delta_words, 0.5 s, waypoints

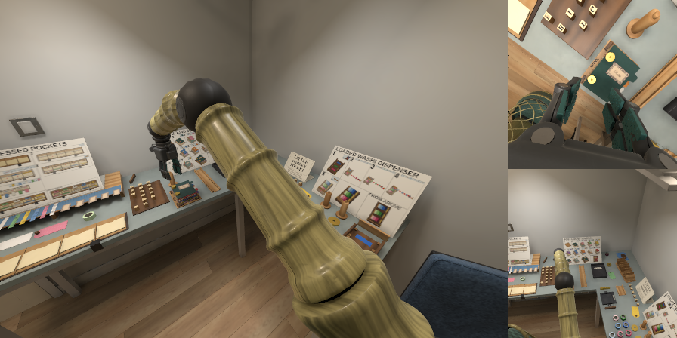R -411 442 727, 0 100 1, 53 -1 85, 50. Base. Head -29 30. Camera 633, 0 50 87, 100 0 0

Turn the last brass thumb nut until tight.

done
